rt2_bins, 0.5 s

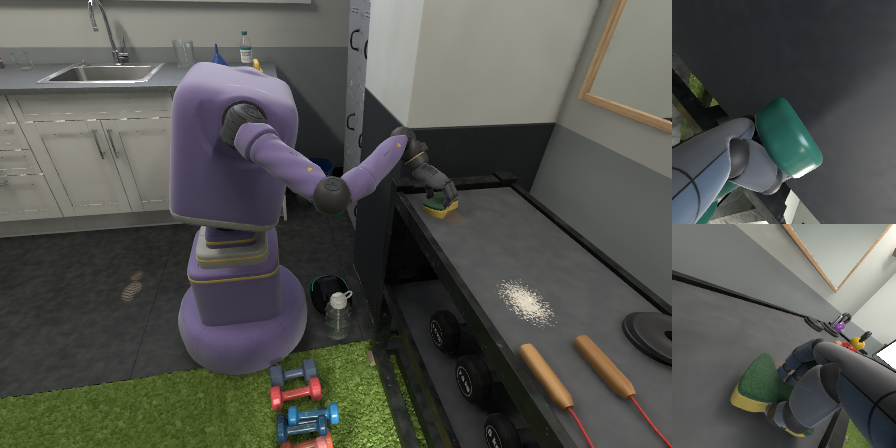R 636 -402 867, 20 -8 -98, 51 -85 17, 29, tips 17 20 106, 26 64 107, 7 64 107. L 477 23 701, 54 -30 78, -69 37 62, 0, tips 17 -40 103, 26 -43 105, 7 -43 105. Camera 178 -1210 1380, 16 81 -56, 98 -18 2

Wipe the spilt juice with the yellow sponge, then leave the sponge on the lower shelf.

0 151 67 127 127 128 128 204 128 125 128 128 129 129 128 128 129 128 128 128 128 128 128 255 128 128 128 128 128 128 128 128 128
